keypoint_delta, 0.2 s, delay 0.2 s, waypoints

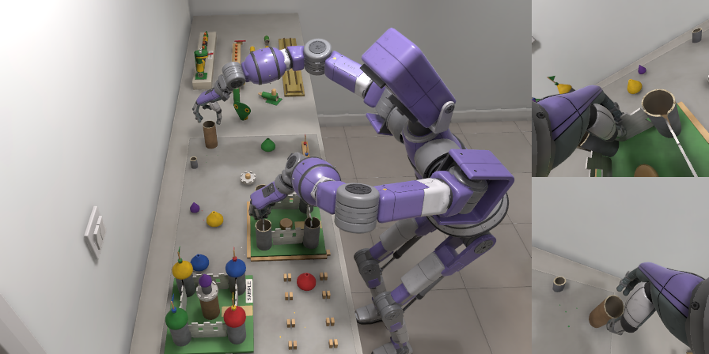R -225 1008 1353, 0 100 0, -96 0 29, 56, tips 15 11 124, 23 82 126, 6 82 125, -10 41 66. L -25 1054 926, -3 100 3, 98 2 21, 0, tips 13 -41 124, 23 -51 125, 6 -54 125, -10 -43 56. Base. Camera 1976, -1 69 72, 100 2 0

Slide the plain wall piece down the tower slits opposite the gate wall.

R499501500503500500494500501t500500500i501500500m500499500r500500500 L499504506503499500503500500t504484494i498506497m500507498r500501501 B500500500
